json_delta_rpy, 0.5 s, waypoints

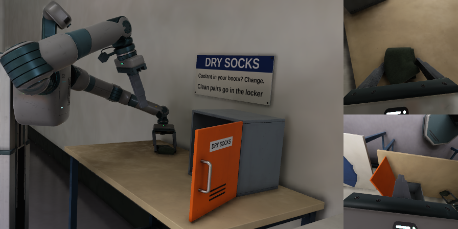R 474 -351 1184, 35 19 -92, -50 87 -1, 0. L 598 549 817, 11 -58 -81, -98 -19 0, 110. Base. Camera 507 -1552 1308, 5 99 -13, 100 -5 6

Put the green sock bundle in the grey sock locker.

{"right": {"position": {"x": 0.8, "y": -0.1, "z": -0.5}, "rotation": {"roll": 0.1, "pitch": 0.0, "yaw": 0.0}}, "left": {"position": {"x": 0.7, "y": -1.2, "z": -3.1}, "grip": 0.53}, "base": {"forward": 0.0, "left": -0.1, "turn_left": 0.0}}
